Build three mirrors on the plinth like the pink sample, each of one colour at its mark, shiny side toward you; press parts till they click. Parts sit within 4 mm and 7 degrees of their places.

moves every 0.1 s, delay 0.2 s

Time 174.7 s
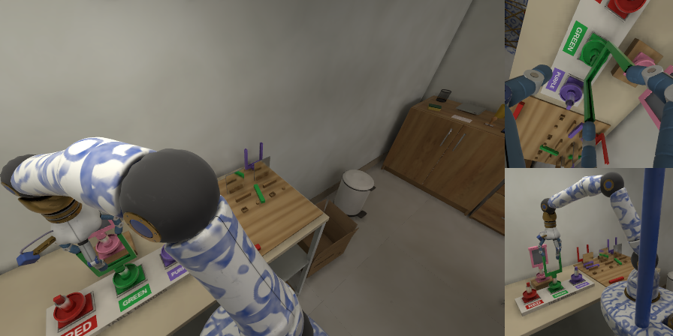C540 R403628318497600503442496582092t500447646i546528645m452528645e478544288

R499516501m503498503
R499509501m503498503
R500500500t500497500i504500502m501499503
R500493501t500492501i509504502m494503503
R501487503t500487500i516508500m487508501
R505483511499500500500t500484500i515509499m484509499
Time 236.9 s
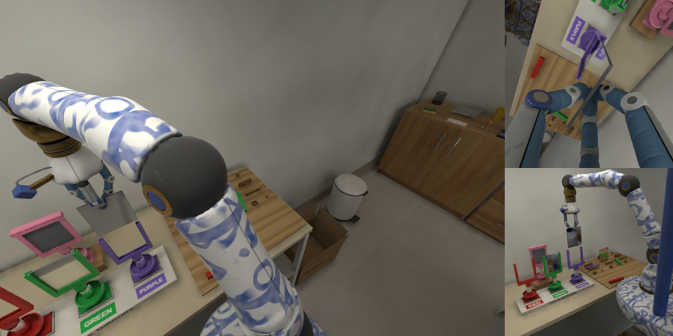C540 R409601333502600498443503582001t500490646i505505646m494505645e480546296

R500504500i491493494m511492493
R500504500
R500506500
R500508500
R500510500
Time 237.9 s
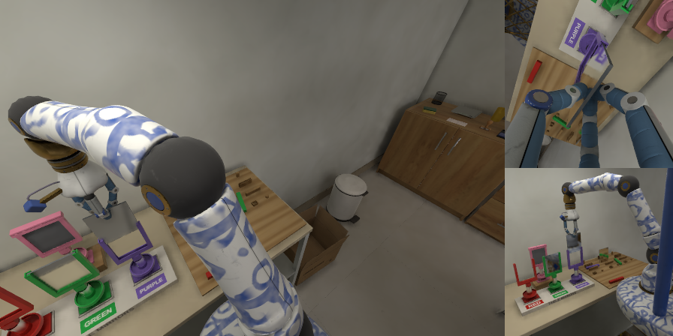C540 R409611332503600498443503582001t500490646i506505646m494505645e479546296

R500522500
R500522500
R500521500m512493492
R500520500
R500518500
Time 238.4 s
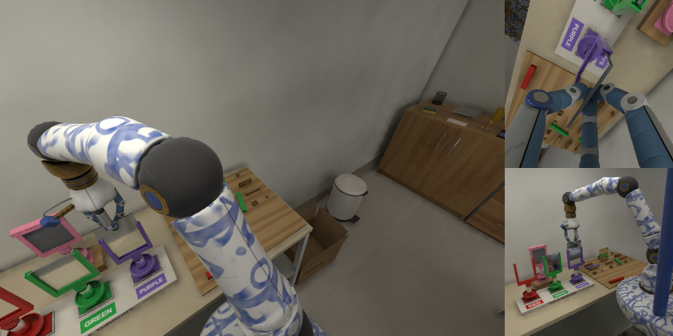C540 R409623332503600498443504582001t500490646i506505646m494505645e479547296

R501514500m510492493
R500511500
R500507500
R500503500
hold
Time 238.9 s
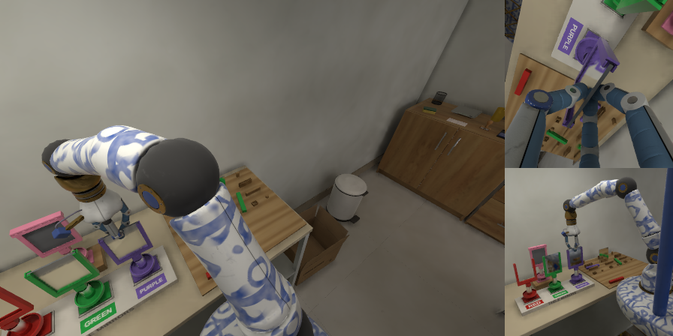C540 R409632332503600498443503582001t500490646i506505646m494505645e477548297

hold
Rt500509496i493494496m508494495
R500501500t500503499i498498499m503498499
Rt500499500i501500500m499500500
Rt500499500i501501500m499501500
Rt500498499i502501499m498501499
Rt500498499m498501499
Rt500494500i507503500m495502500
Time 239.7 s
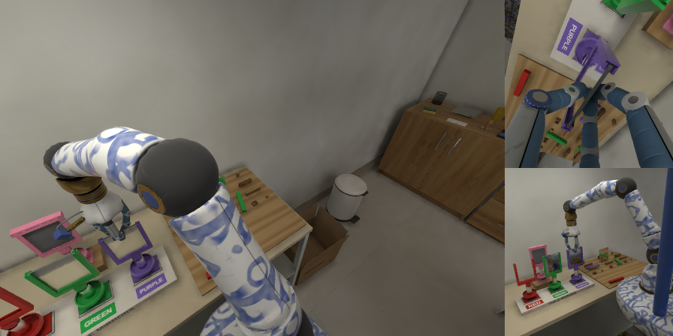C540 R409633332503600498443503582004t500488647i507506647m493506646e477548298

Ri508503500m494502501
Ri506502501
Rt500499500m496501501
R500498500
R500491500
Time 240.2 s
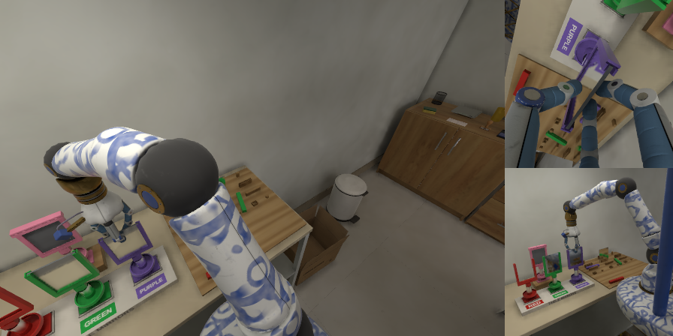C540 R409633332503600498443503582018t500482647i514509646m487509646e477548298

R501484501t500497500i503501500m497501500
R505478504500498500500t500492500i508504500m492504500
R509477508500496500500t500490500i510505500m490505500
R516482516500493500500t500492500
R523490523500489500500
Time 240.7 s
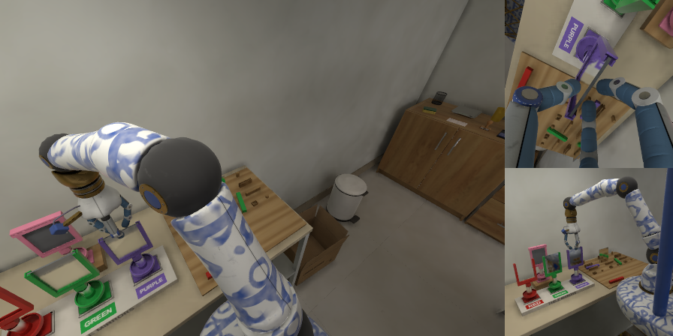C540 R409627333503600498442503581024t500479647i517510647m483510646e479547297

R530499530500485500500
R534506533500484500500
R535512535500484500500
R535516535501483500500
R535519534501483500500
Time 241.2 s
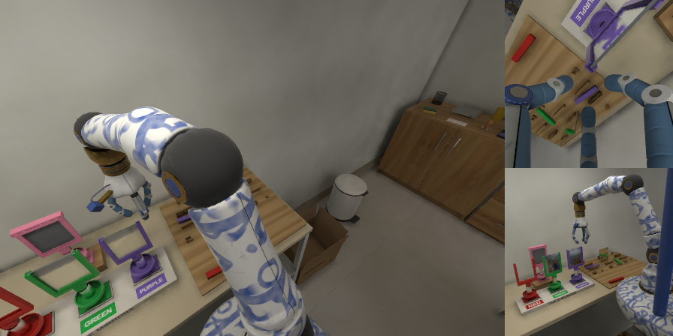C540 R424624348502600498423503564042t500471647i525514647m475514646e487545300

R535520533501483500500
R534521533500484499500
R533522532500484499500
R532523533501484500500
R533524532501485500500
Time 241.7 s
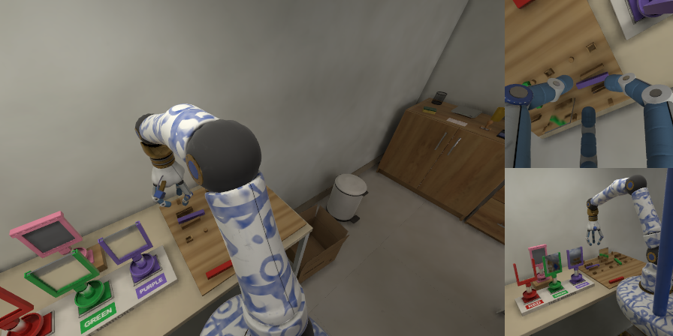C540 R441634365502600499408502540042t500471647i525514647m475514646e491546306

R533524532501485500500
R532525532500484500500
R532526531500484500500
R532527531501485500500
R531528531501486501500
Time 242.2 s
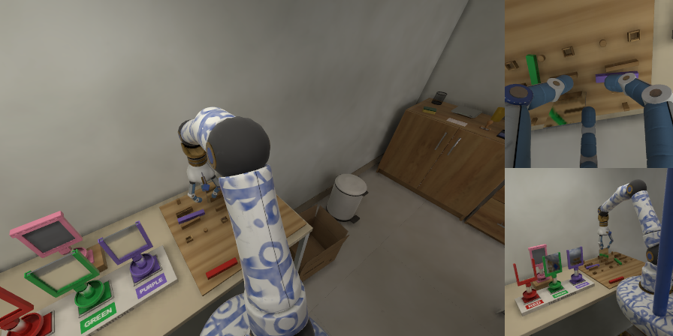C540 R459647382502600499401502511042t500471647i525514647m475514646e495551318

R530529530500486500500
R530530529501486500500
R528530528501487500500
R523528523501489500500
R517526517501491500500
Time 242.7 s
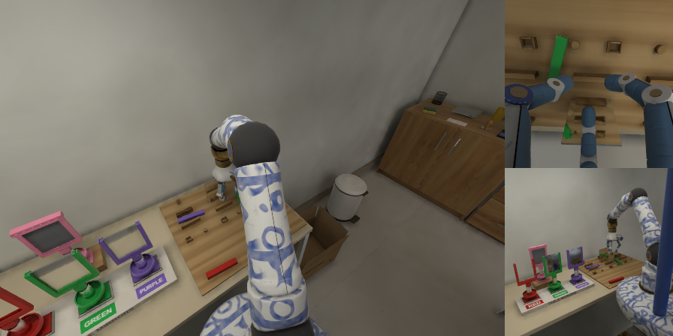C540 R477665400501600499402501481042t500471647i525514647m475514646e502564335

R510520511501495500500
R506514506501498500500
R503508502
hold
R500500499500500500500
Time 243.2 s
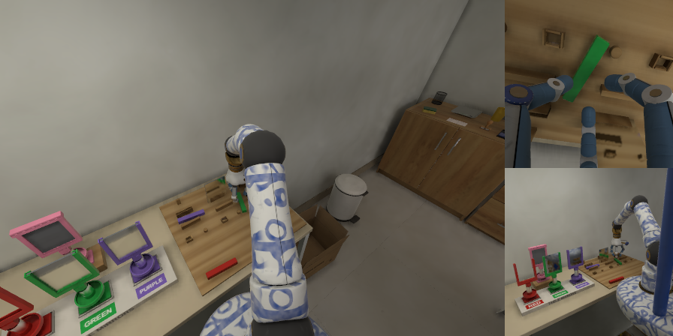C540 R484675407501600500405500470042t500471647i525514647m475514646e505570340

hold
R500500500
R500505500
R501512500
R501516500500500501500
R501517500
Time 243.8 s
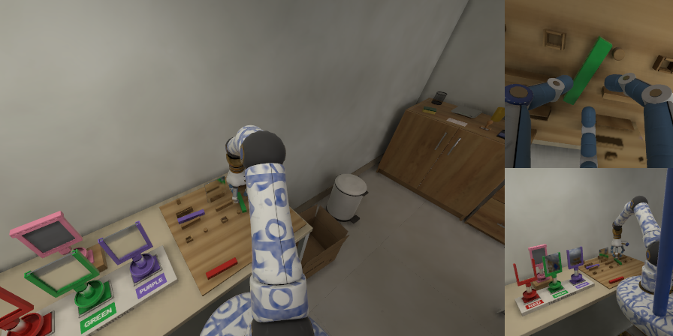C540 R484677407500600500405500470042t500471647i525514647m475514646e505571341

R500515499
R500512500
R500507500
R500504500
hold
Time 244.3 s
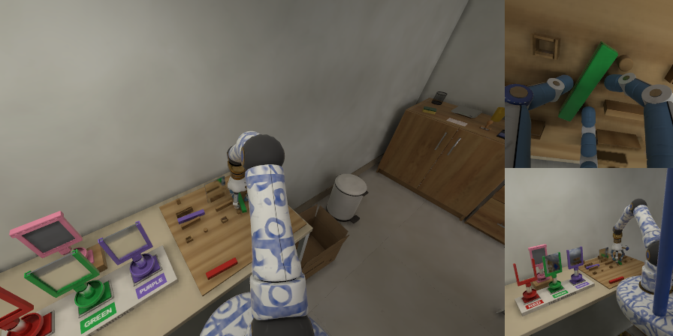C540 R485685407500600500405500470042t500471647i525514647m475514646e505575344

hold
Rt500503500i497499500m502499500
Rt500508500i492496500m507497500
Rt500512500i489494500m510495500
Rt500512500i489494500m510494500
Rt500501499i498499499m501499499
